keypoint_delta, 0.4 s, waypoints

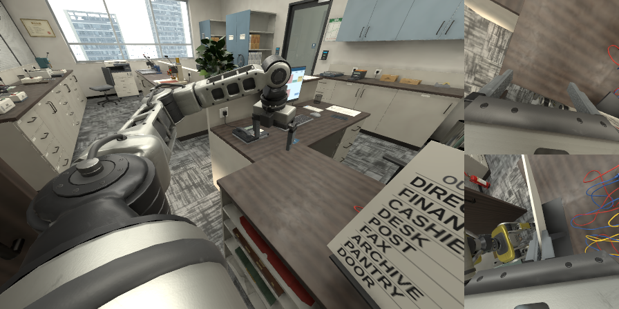R 399 156 41, -46 81 35, 87 34 35, 4. L 132 254 448, 14 98 16, 73 0 -68, 110. Base. Head 55 35. Camera 499, 0 57 82, 100 0 0

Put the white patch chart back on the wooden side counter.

R428510613490501472478498476 L499500500505500497498500503 B500500500
